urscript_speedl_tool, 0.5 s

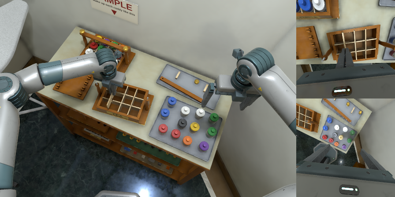R 295 766 343, 0 100 0, 100 0 -7, 128. L -131 993 503, 0 100 0, 96 0 -29, 3. Base. Camera 1087, 3 90 43, 100 -3 0

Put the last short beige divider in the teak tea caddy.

speedl(in_tool([0.000, 0.000, 0.000, 0.00, 0.00, 0.00]), a=5) # right
rq_move(0) # right
speedl(in_tool([0.000, 0.000, 0.011, 0.02, 0.01, 0.00]), a=5) # left
rq_move(255) # left
set_base([0.000, 0.000, 0.000])
